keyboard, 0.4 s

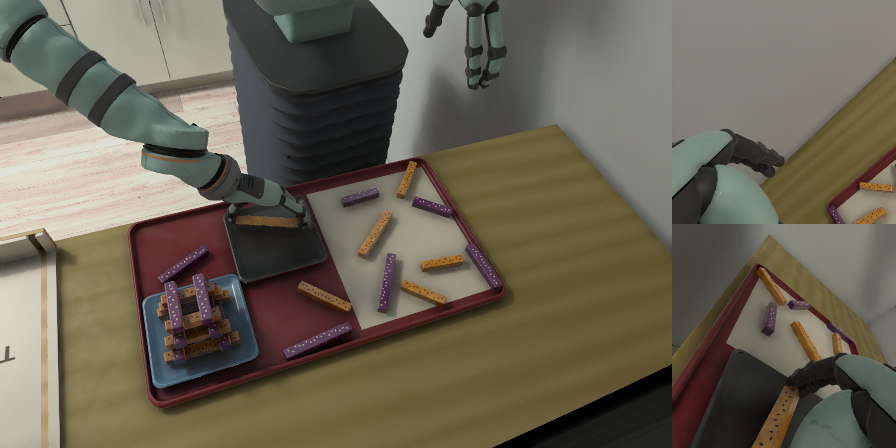R -79 611 458, 3 100 4, 100 -3 0, 81, tips 13 -15 100, 18 92 102, 3 93 103. L 144 312 471, 0 100 0, -42 0 91, 81, tips 13 10 103, 18 -89 104, 3 -89 105. Camera 1497, 4 80 60, 100 -5 0

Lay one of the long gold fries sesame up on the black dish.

R> w6 i13 q8 j1 x1
